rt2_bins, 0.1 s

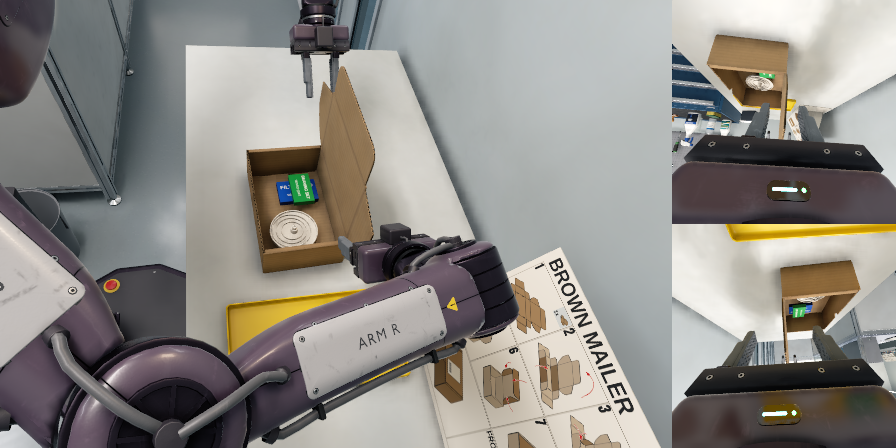R 525 -173 1033, -2 71 -71, -100 -2 1, 81. L 517 184 1033, 1 -71 -71, 100 2 -1, 40. Base. Camera 309 -473 1589, 25 50 -83, 96 -22 16

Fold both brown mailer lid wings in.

0 128 128 128 128 128 128 160 128 128 128 128 128 128 254 128 128 128
